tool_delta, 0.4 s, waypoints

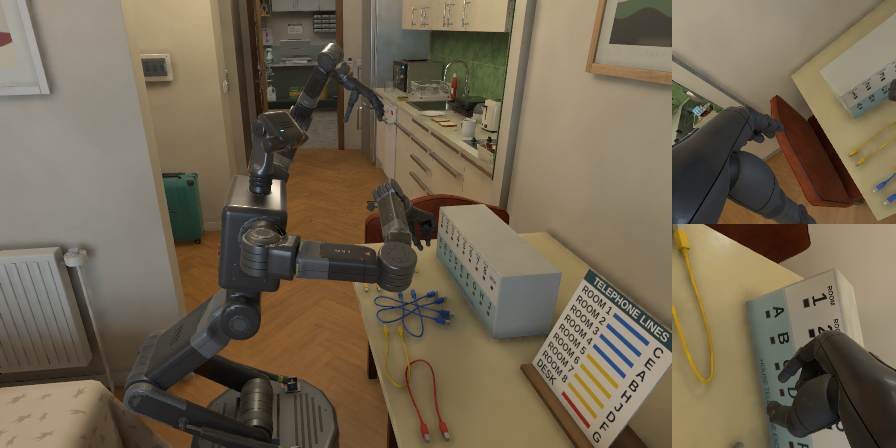R 267 643 1289, 30 91 -30, 70 0 71, 13, tips 15 27 124, 15 67 126, 6 43 75, -10 40 66, -22 39 60. L 86 291 1542, 0 100 0, -99 0 -11, 96, tips 15 12 123, 21 -106 124, 4 -106 125, -13 -107 122, -28 -104 102. Base. Camera 1557, -1 40 92, 100 2 0

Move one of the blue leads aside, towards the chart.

R456464524477500450501t500500500i500500500m500500500r500500500l500500500 L500500500 B500500500
